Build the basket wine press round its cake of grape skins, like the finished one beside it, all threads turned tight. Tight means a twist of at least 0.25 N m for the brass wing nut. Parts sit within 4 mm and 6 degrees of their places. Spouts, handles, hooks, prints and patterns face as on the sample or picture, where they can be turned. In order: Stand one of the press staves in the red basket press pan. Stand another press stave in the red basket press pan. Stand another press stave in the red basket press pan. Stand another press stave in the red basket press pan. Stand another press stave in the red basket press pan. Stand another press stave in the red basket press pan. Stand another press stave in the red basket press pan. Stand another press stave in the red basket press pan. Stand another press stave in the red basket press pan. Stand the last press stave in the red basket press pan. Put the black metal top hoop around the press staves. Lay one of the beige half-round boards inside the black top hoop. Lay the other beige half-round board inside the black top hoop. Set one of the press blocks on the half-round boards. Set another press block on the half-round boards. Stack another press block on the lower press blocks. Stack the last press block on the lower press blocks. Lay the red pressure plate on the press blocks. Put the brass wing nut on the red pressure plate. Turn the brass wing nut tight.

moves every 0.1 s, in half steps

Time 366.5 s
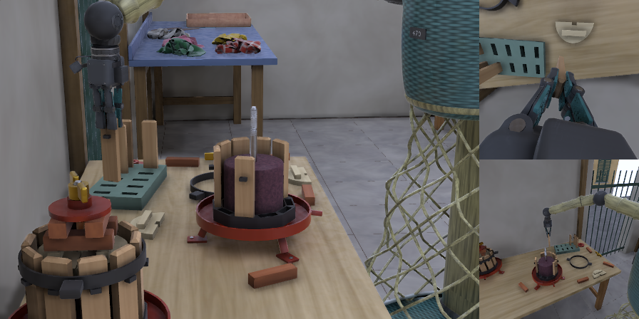C516 R426588649500600500463500407013e493496744

R562474402500522500500e520484433
R572476408500524500500e521476442
R583474417499524502500e518470457
R592472428499524502500e516466470
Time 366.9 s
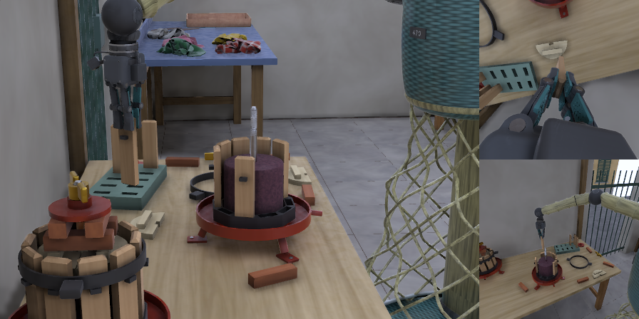C516 R441583629500600500447500415013e497492731

R602474442498524499500
R612476449500524497500
R619476456500522497500
R624480460500520500500e520452485
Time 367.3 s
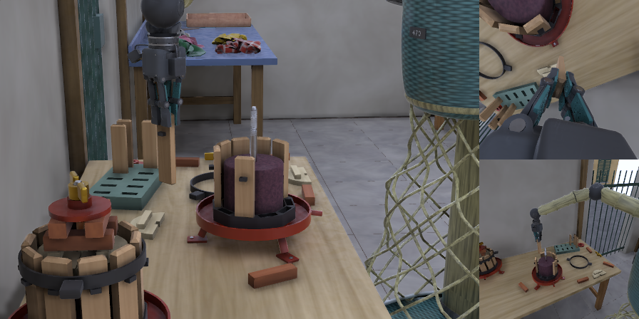C516 R465578618500600500433500426013e501481727

R621490463500520500500
R612502469501516498500
R587520473500512497500
R561536482500508497500
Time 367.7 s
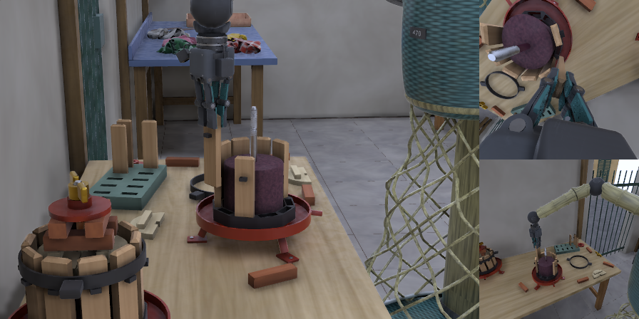C516 R489579611499600500424500435013e506474721

R531542490498506499500e500516486
R511542498e495524489
R502526501500500500500
hold
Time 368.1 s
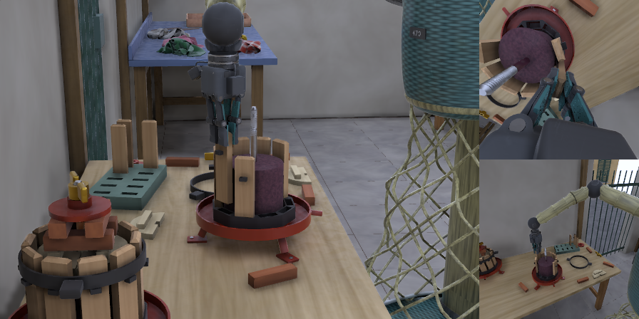C516 R493587610500600500423500437013e506478719

R500498500
hold
R500502500
R504512498
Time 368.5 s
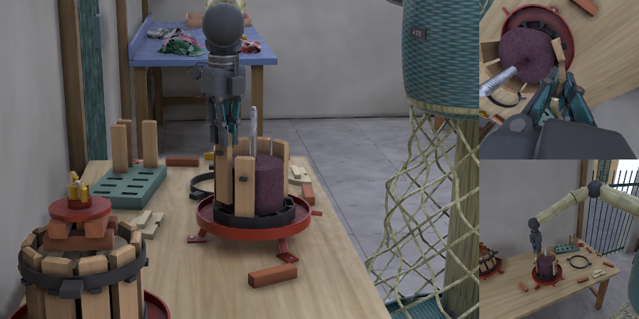C516 R493587610500600500423500436013e506478719

R507524497
R504532498
R501534498
R500532500
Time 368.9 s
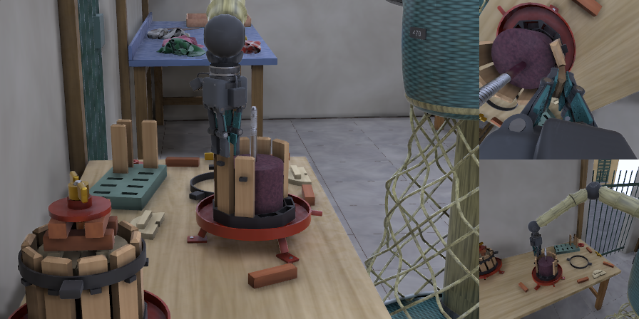C516 R494593610500600500423500436013e506481717

R502528501
R501522498e497516498
R501516498e497514498
R500508500e498506499
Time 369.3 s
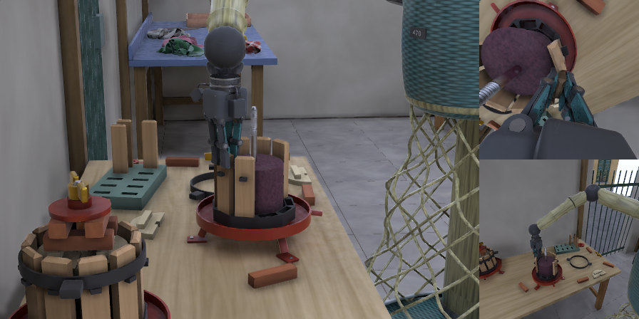C516 R494598609500600500423500436013e505484716

Re499502502
hold
hold
R500502500500500500513
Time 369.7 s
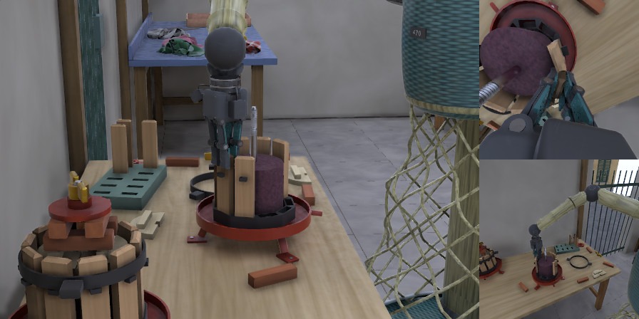C516 R494599610500600500423500436013e505484716

hold
hold
hold
R502494501
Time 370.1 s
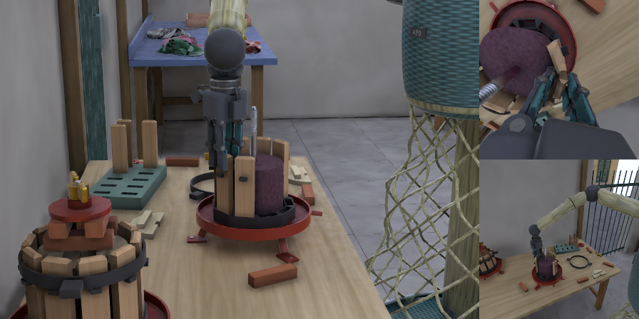C516 R494599610500600500423499436026e505484716

R502476501
R500458500
R497450505
R492452519500498500500
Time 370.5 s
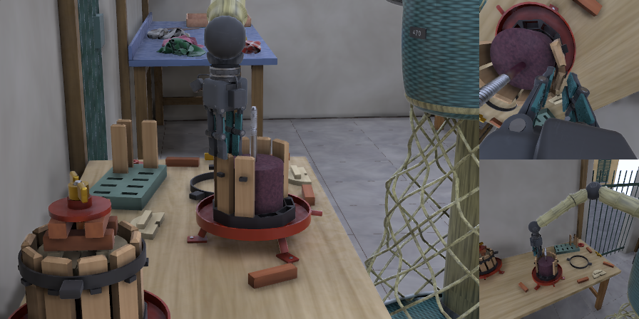C516 R494592610499600500423499436026e506479717

R478464548500494500500e486474551
R465476578500490500503e475480578
R455486603501486498500e471486594
R450492614501484498504e471488604
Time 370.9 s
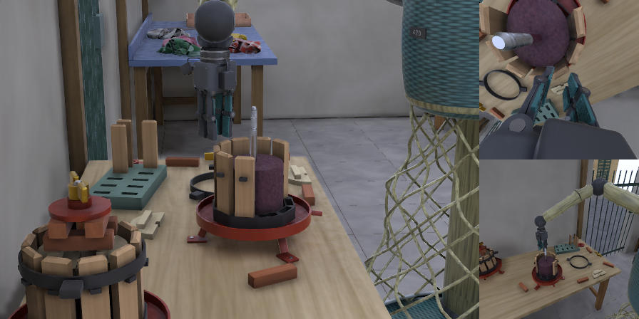C516 R487586625499600500428499431029e502474733

R448496615500482500500e474492606
R447500617500478500500e479496607
R448502620503478500500e483500608
R447500617503478500504e488502604
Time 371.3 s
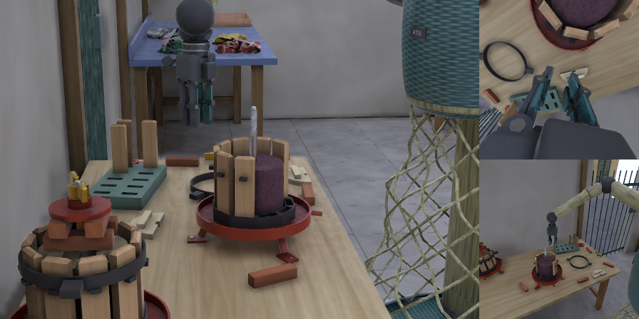C516 R475586651500600499439499421030e497473757

R448500615500476500500e492504605
R448500615500474500500e495508604
R448500615503476500500e499512602
R448502615503476500500e504512598
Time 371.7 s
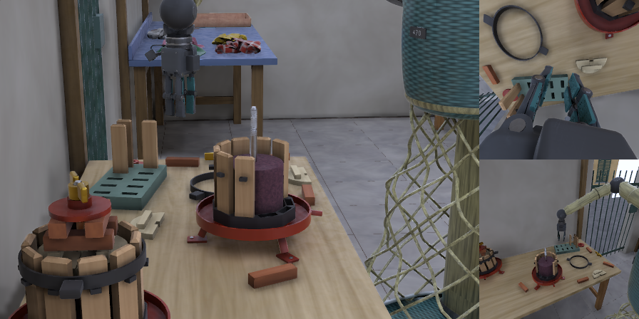C516 R464586676500600500455499411034e496475780

R447502617502476501500e509512599
R449500618500478500500e511514596
R450500616501478498500e514514591
R450504614503478500500e516518585
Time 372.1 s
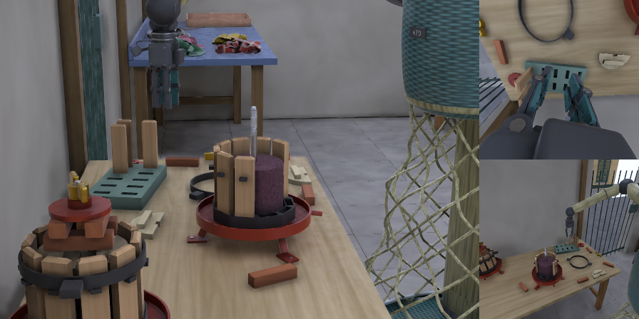C516 R452586702500600499471499404034e498478801

R448510612502480501500e517524583
R453518609502484501500e517526573
R459528593502488501500e513526555
R469538571500490500500
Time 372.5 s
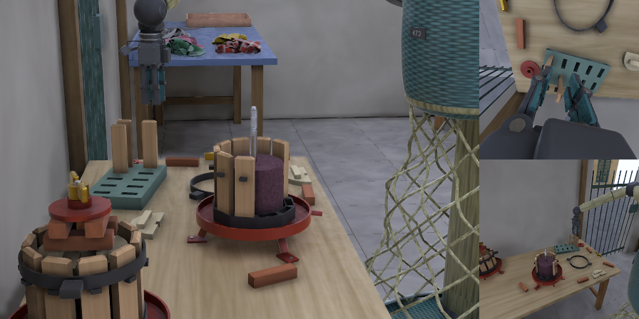C516 R441590725500600500483500401034e502483817

R480540542500492500500
R491536520
R498522506502498501500
hold
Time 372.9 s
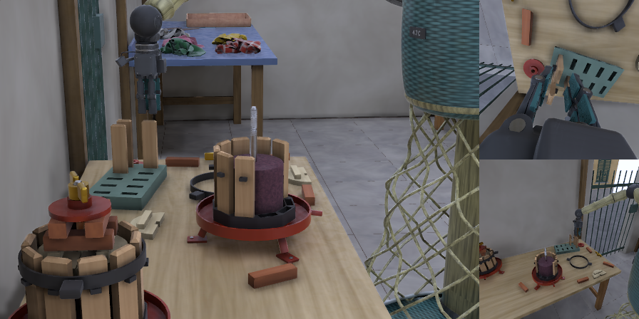C516 R438597731500600500487500401034e502487820

hold
hold
R500518500500502500500
R500536500
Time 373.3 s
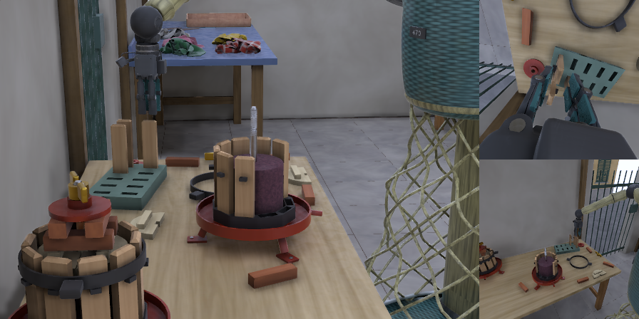C516 R438599731500600500487500401034e501487819

R500546500500502500500e491524491
R500544500e491524491
R502538501e493518493
R501526498e495512494
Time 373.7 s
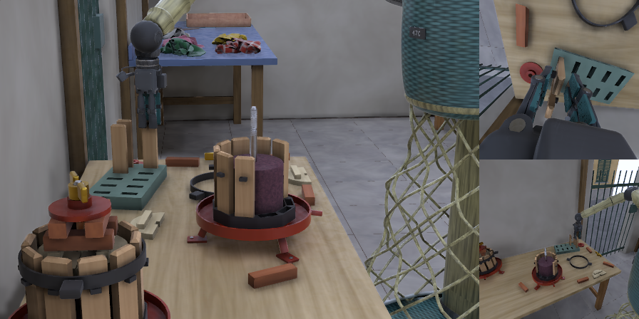C516 R438608731500600500486500401034e500492817

R501514498e496508495
Re500502500
hold
R501498498500500500466
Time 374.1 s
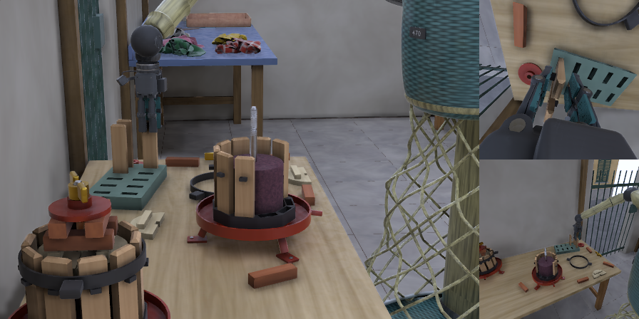C516 R438610731500600500486500401034e499493817

R501498498
hold
hold
hold
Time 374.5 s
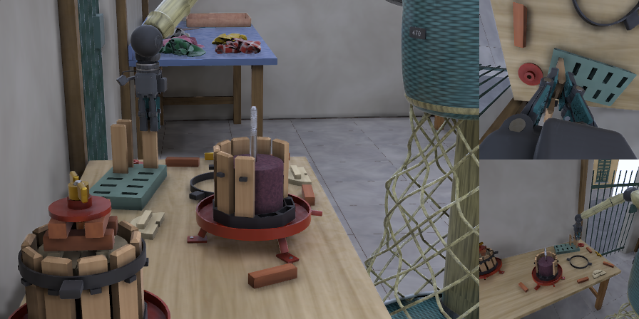C516 R438610731500600500486500401013e499493817

hold
R501480498
R501458498
R503438495500502500500
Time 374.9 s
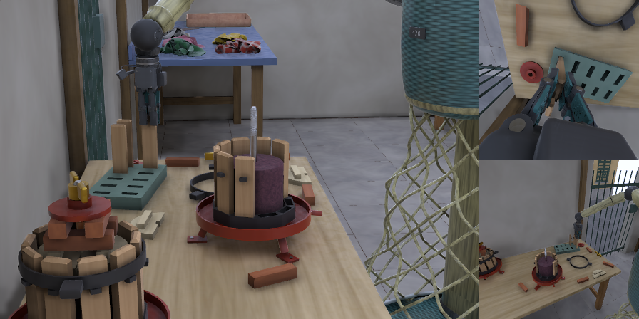C516 R438605731500600500486500401013e500491818

R510428490500504500500e512470514
R523424474500508500500e510470507
R538426456500512500500e507462493
R554432433501516498500e503456475
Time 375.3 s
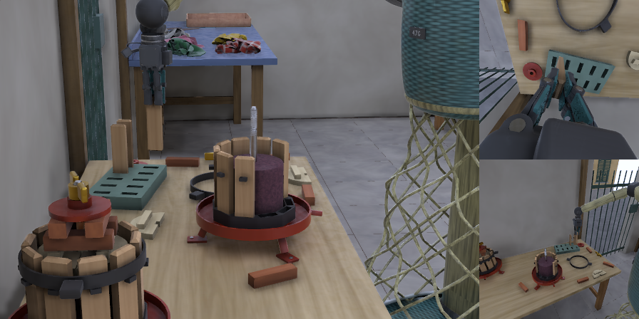C516 R444589724500600499479499402013e502483819

R567436418501520498500e499454463
R573442410500522500500e498454457
R576448409500524500500e497456449
R577452408500526500500e497458442
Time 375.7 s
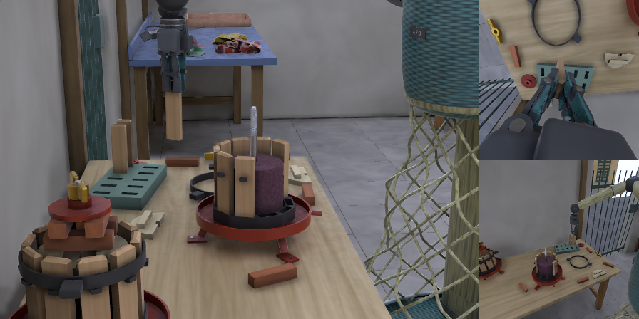C516 R460577705499600500462500407013e502473810

R577454408498528499500e499456438
R577454408500530497500e500456434
R577454408500530497500e502456431
R576454406500532500500e506454426
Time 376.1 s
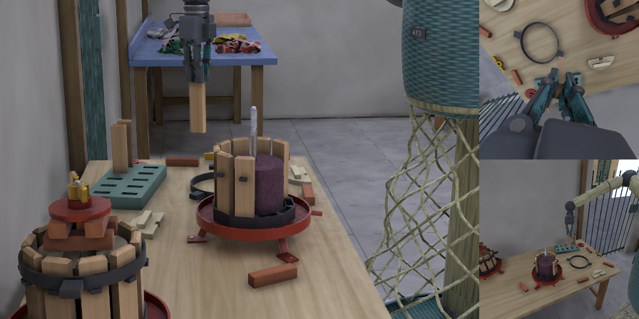C516 R477567686500600500442500418013e502463795

R576456409500532500500e508454425
R577454408498532499500e512454423
R577452408498532499500e517454419
R576454409500532500500e521454417
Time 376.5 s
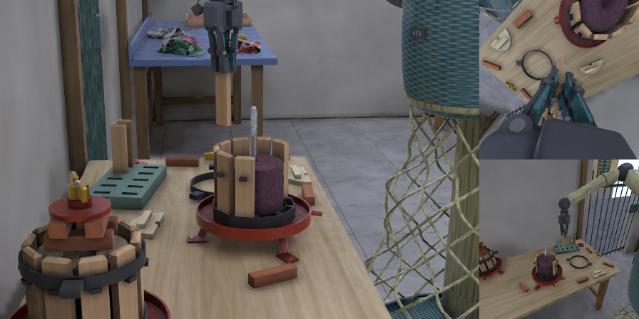C516 R494557666500600500424500435013e505453778

R576454409500532500500e524456417
R576454409498532499500e528458415
R575456411498532499500e533460415
R573460414498530499500e533464418
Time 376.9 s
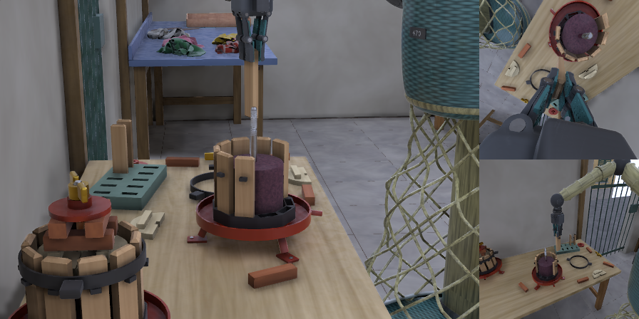C516 R510548646500600500411500455013e512443759

R568470421500526500500e532470423
R561484428500522500500e529480427
R553500435498518499500e525488432
R546518445498516499500e519498438
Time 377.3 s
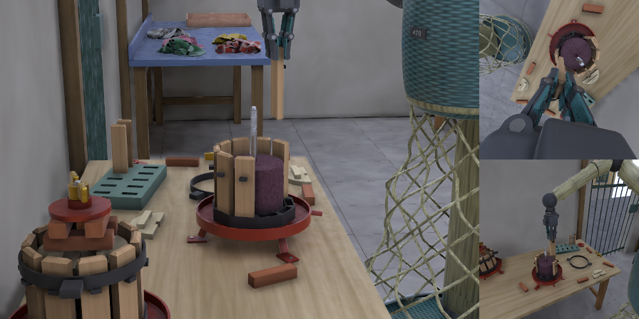C516 R523546631500600500405500470013e518438743

R538534453500516500500e514506442
R531554463500516500500e507514444
R524570473499516502500e505520447
R515588482497516500500
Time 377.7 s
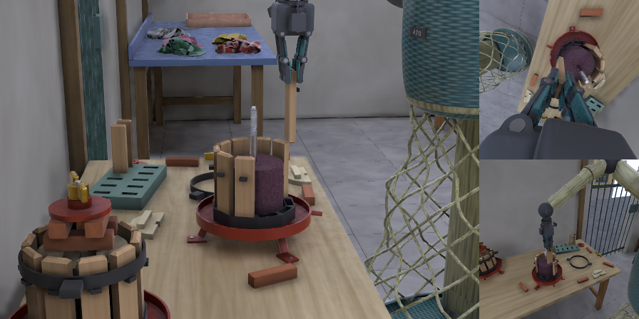C516 R529559624500600500402500482013e520441730

R510600490498516499500
R503608495500516500500e493540451
R500606500500514500500e492544455
R502584501500508500500e494536467
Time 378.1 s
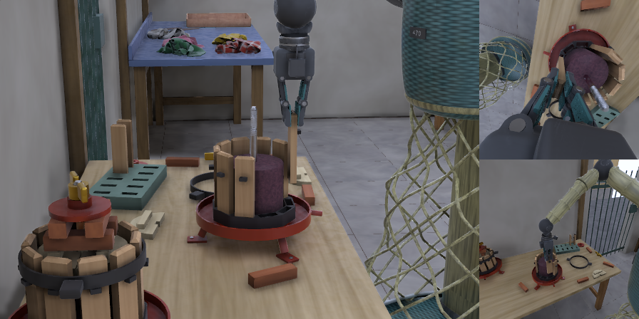C516 R530582623500600501400500493013e519450719

R502554501499504502500e496524478
R500524503e498512489
R500506500e500502497
R500498500
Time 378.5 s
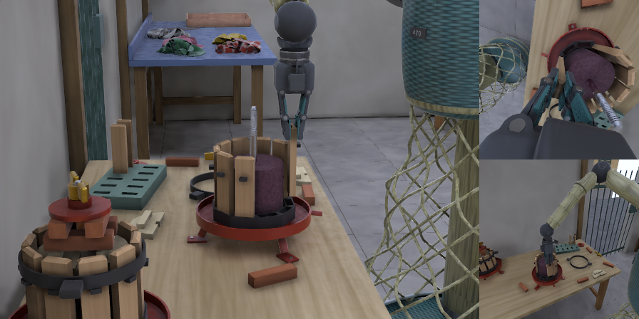C516 R530587623500600500400500494013e519453716

hold
R500500500
R496512502
R494524505
R495532504
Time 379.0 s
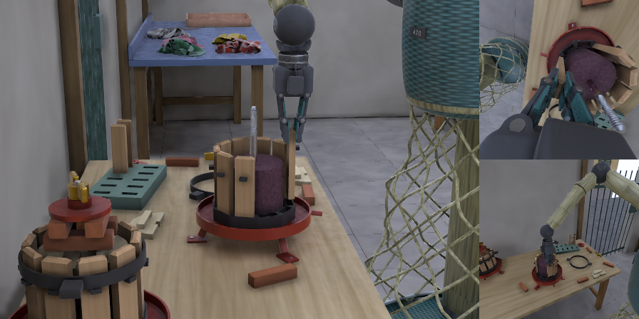C516 R529589624500600500400500494013e518454716

R499534502
R500534500
R500530500502500501500
R500524500
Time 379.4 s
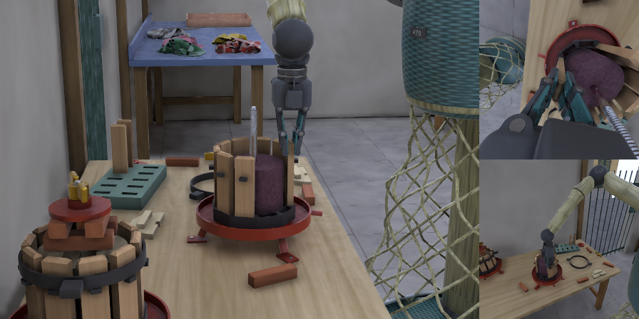C516 R529597624500600500400500494013e518458713

R502516501
R502508501
hold
hold
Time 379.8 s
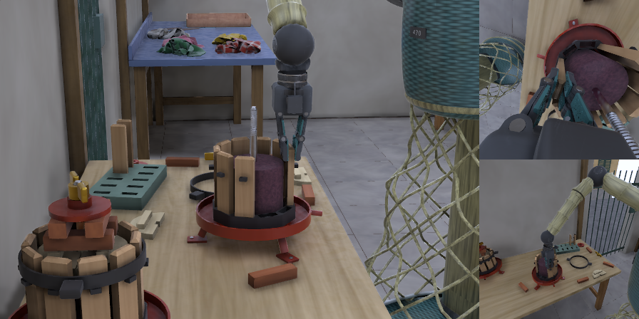C516 R529599624499600500400499494013e518459711

R500502500500500500513
Re494508505
hold
hold
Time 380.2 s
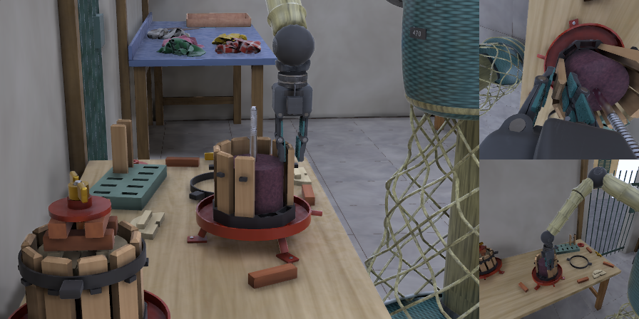C516 R529599624499600500400499494026e517460712

R500486500
R500464500
R498452503
R495452511501498498500
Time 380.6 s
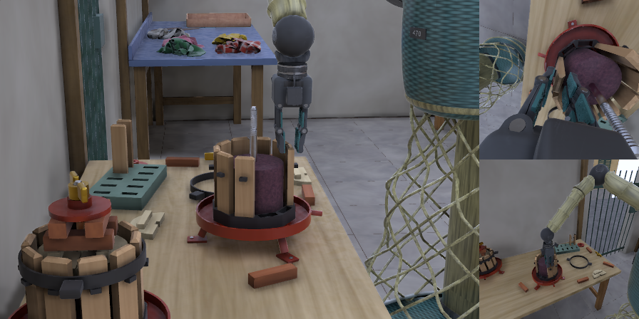C516 R528593624499600500400499494026e518456715

R479460529501492498500
R455470557500486500500e472486571
R437482583500482500503e463492591
R427490598500476500503e461498604
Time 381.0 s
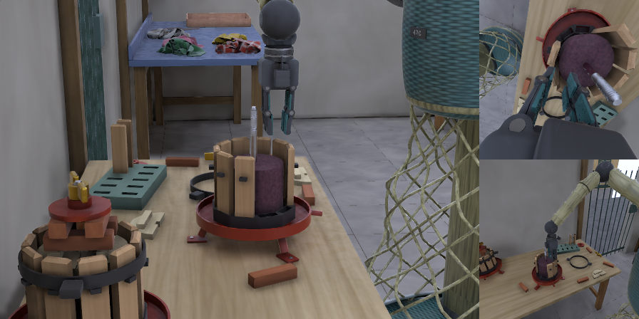C516 R520586635499600500401499485027e513452729

R424496601500472500500e462506610
R424498601500468500500e463512611
R422500601502466501500e468516612
R422502601503464500500e472520610
